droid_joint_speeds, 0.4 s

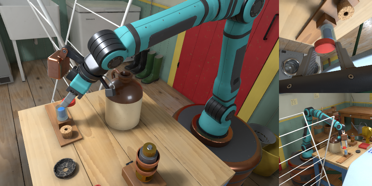R joints 1 14 94 -28 46 51, 886 -94 899, 46 -35 -82, 61 80 0, 41. Camera 975 408 1263, -49 -67 -56, -84 54 10

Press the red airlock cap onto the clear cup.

[0.03, 0.07, -0.09, 0.06, 0.00, -0.06, 0.72]
